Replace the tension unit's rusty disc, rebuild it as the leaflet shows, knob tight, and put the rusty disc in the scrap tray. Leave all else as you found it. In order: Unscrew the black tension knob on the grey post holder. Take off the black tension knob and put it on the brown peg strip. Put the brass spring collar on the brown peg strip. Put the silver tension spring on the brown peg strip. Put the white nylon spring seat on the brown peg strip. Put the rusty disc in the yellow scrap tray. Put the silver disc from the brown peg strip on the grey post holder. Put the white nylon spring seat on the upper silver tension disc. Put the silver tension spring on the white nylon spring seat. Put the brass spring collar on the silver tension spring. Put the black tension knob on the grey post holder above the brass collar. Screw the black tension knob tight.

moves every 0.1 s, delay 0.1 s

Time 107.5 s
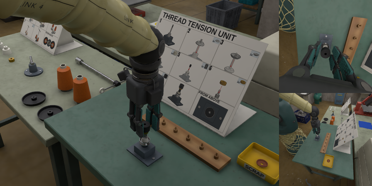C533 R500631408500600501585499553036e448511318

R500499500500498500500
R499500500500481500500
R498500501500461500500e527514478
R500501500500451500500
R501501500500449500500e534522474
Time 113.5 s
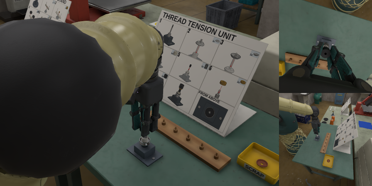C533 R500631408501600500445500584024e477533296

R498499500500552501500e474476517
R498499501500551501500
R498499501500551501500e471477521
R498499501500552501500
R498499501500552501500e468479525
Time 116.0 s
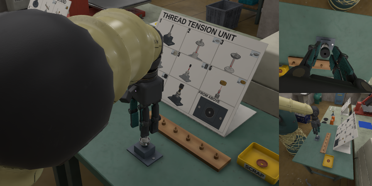C533 R500630408500600500439500579037e476532297

R500500501500449500500e521524489
R499500500500448500500
R500500500500448500500e518524491
R499500500500449499500
R499500501500449499500e515521494
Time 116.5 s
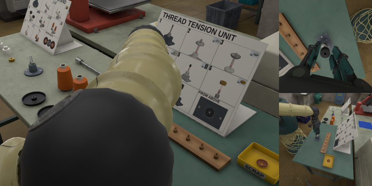C533 R500631408500600500400500494037e487545291

R499500500500448500500
R501501500500449500500
R500500500500449500500e512519496
R499499500500449500500
R500500500500449500500e510518497
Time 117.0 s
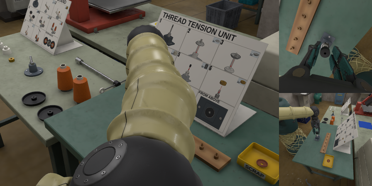C533 R500630408500600500450500414037e494555289

R500500500500448499500
R499500501500449499500e509516498
R499500501500448500500
R500501500500449500500
R500500500500449500500e507515498
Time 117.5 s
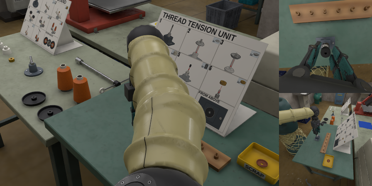C533 R500631408500600500544500410037e499564288

R499499500500448500500
R500500500500449500500
R500500500500457500500e506512499
R499500500500477500500
hold
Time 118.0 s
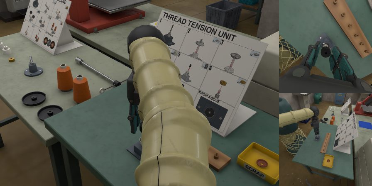C533 R500631408500600500597500476037e503571287

hold
R499499501500500500476
R500500501
hold
R499500500
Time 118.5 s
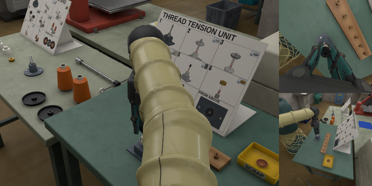C533 R500630408500600500598500478024e503572287

R499500500500502500500
R499500500500518500500
R499500500500538500500e496491499
R499500500500548500500
R499500500500551500500e494488500
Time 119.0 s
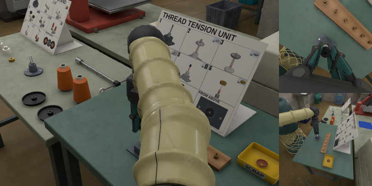C533 R500631408500600500583500444024e502570287

R499500500500552501500
R499500500500552501500
R499500500500551501500e493487501
R499500500500552501500
R499500500500552501500e492486501
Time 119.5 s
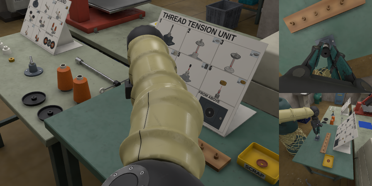C533 R500631408500600500499500400024e498562288

R499500500500552501500
R499500500500551501500e490484502
R499500499500551501500
R499500499500552501500e489482503
R499500499499552501500
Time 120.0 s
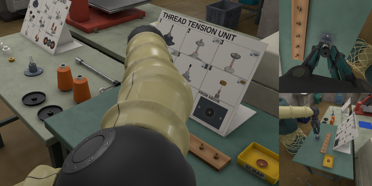C533 R500631408500600501416500445024e492553289

R499500499499552501500e487480506
R499500500499551501500
R498500499500552501500e484479507
R498500500500551501500
R498500499500551502500e482479510
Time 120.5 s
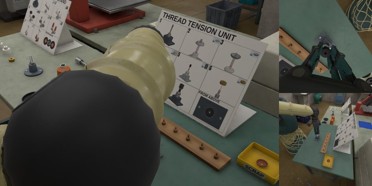C533 R500631408501600501408500540024e485541292

R498500500500552502500e481479511
R498499500500551502500
R498499500500551502500e477476515
R498499500500551501500e476477516
R498499500500552501500
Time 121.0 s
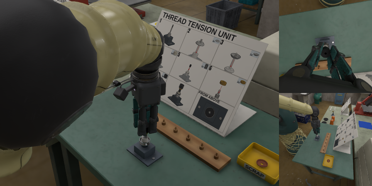C533 R501631408500600500481500598024e473528299

R498499501500552501500e471477520
R498499501500551501500
R498499501500552501500e468478525
R498499501500550501500
R498499501500534501500
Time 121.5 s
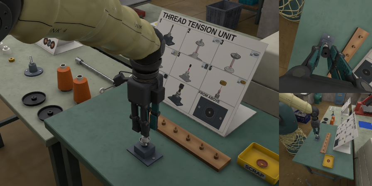C533 R501631408500600501571499570024e457516310

Re492496508
hold
hold
R498499501500500500515
R498499501500500500513
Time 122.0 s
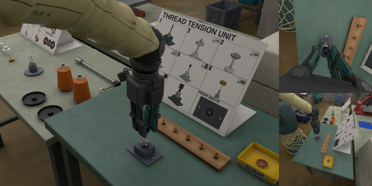C533 R501631408500600501585499553024e451512315

hold
hold
R500500500500491500500
R499500501500471500500e522512484
R500500500500455500500
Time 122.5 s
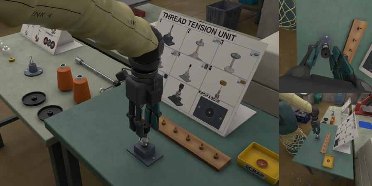C533 R500630408500600501578499562037e451513314

R501501499500449500500e534523474
R500500500500449499500e533525476
R499500501500448499500
R500500500500449500500e529525481
R500500500500449500500
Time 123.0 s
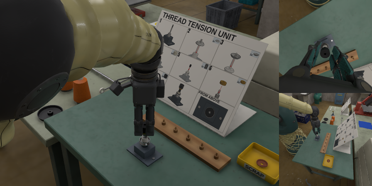C533 R500631408500600501493499600037e468524301

R500500500500448500500e526526485
R499500500500449499500
R500500500500449499500e522525488
R500500500500449500500
R500501500500449500500e519524491
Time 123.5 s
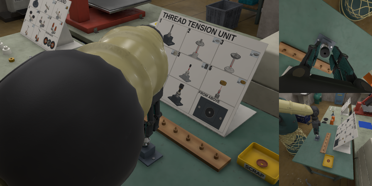C533 R500630408500600500413500550037e482538293

R500500500500449499500
R499500500500448499500e516522494
R499500500500449500500
R500501500500448500500e514521495
R500500501500449500500
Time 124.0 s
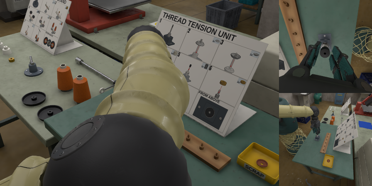C533 R500631408500600500410500456037e491550289

R499499500500449500500e511519497
R499500500500448499500
R500500500500448499500e510518497
R500500500500448500500
R499501500500449500500
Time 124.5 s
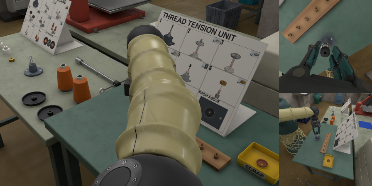C533 R500630408500600500487500401037e497560288

R500500501500449500500e508514499
R500499501500449500500
R500500500500449500500e508516499
R499500500501449499500
R499500500500449499500
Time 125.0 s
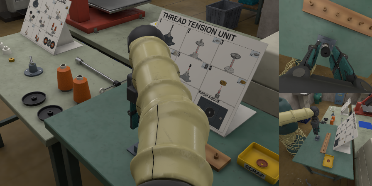C533 R500631408500600500575500434037e501568287

R499500500500457500500e505511500
R500500501500477500500
R501500500500493500500
hold
hold
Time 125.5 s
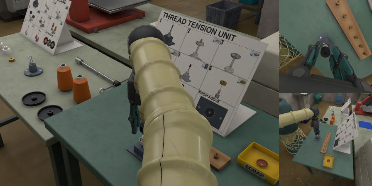C533 R500631408500600500598500479037e503572287

R499500500500500500476
hold
hold
hold
R499500500500509500500
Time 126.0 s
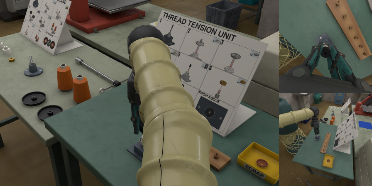C533 R500631408500600501598500479024e503572287

R499500500500529500500
R499500500500545501500e496491500
R499500500500550501500
R499500500500552501500e494488500
R499500500500552501500
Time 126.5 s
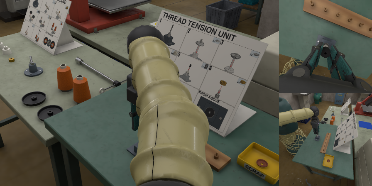C533 R500631408500600500563500422024e501568287

R499500500500552501500e493487500
R499500500500552501500
R499499500500552501500e492485500
R499499500500552501500
R499499500500552501500e491485501
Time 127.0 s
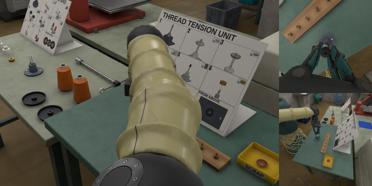C533 R500631408500600500470500405024e497560288

R499499500500552501500
R499499500500552501500e489482502
R499499500500551501500
R499499500500551501500e488482504
R499499500500552501500
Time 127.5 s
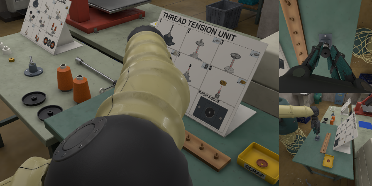C533 R500631408500600501404500472024e491550289

R498499500500552501500e486480506
R498499500500551501500
R498499500500552502500e483478509
R498499500500551502500
R498499500500552502500e480478511
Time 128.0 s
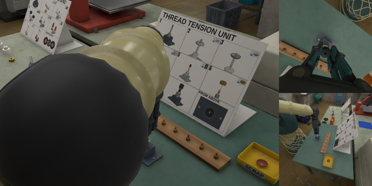C533 R500631408501600500423500564024e482538293

R498499500500552501500
R498499500500551501500e477477514
R498499500500552501500
R498499501500551501500e474477517
R498499501500552501500
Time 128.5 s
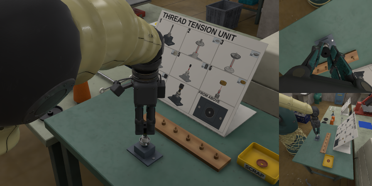C533 R500631408500600500511500599024e469525301

R498499501500552501500e470478522
R498499501500552501500
R498499501500543501500
R498499501500523500500e485491512
hold
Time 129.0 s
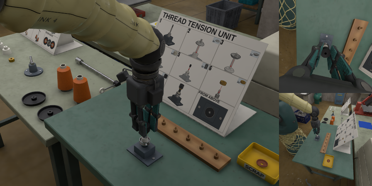C533 R500631408500600500583500555024e453514313

hold
hold
hold
R499499500500500500500
hold
hold
hold
R499500500500500500500
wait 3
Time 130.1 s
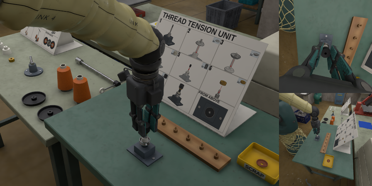C533 R500631408500600500585500553024e452513314

R500500500500500500514
R500500500500500500513
hold
hold
R499499500500497500500
R499499500500478500500
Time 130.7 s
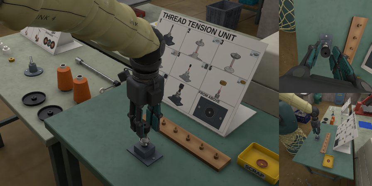C533 R501631408500600500585500553037e452513314

R499499501500457500500e528518477
R500500500500448500500
R500500500500446500500e534525474
R498499501500445499500
R500500500500446499500e531527479
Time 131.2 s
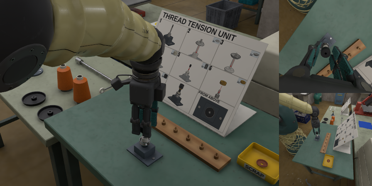C533 R500631408500600500526500596037e466522303

R500501500500447500500
R500501500500446500500e527527484
R500500500500445500500
R500500500500446500500e522526488
R500500500500446500500
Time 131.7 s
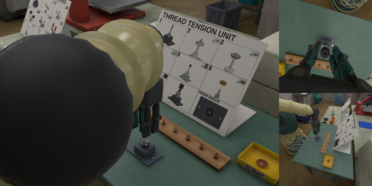C533 R500631408500600500430500572037e481536294

R499500500500445500500e519525491
R499499500500446499500
R500500500500446499500e516522493
R500500500500445500500
R500501500500445500500e513521495
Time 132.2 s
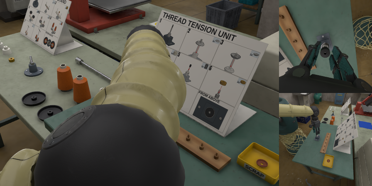C533 R500630408500600500403500477037e490549290

R499500500500447500500
R499500500500448500500e511519497
R499500501500448500500
R500501500500448499500e510517498
R500500500501448499500
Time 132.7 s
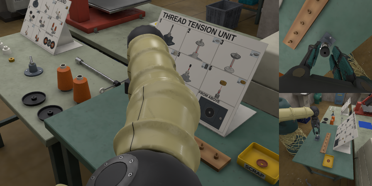C533 R500631408500600500468500405037e497560288

R500499500500448500500e508516498
R500500500500449500500
R499501501500448500500
R499499501500460500500e506511500
R499499500500481500500
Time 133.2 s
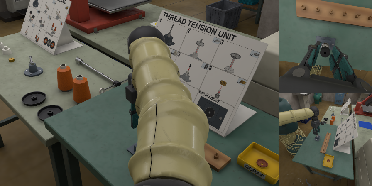C533 R500631408500600500562501421037e501567287

R500500500
hold
hold
R500500500500501500476
hold
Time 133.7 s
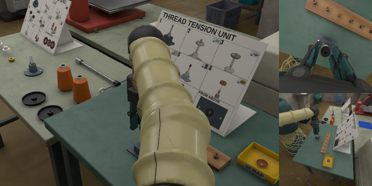C533 R500631408500600500574501433037e502569287

hold
hold
hold
hold
R500500500500511500500
R500500500500532500500
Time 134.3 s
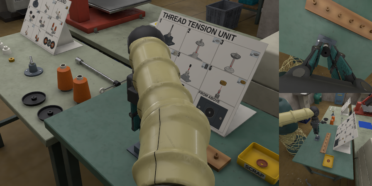C533 R500631408500600500569501428024e501569287

R500500500500547500500e494488501
R500500500500552500500
R500500500500553500500e493486501
R500500500499553501500
R500500499500552501500e491485502
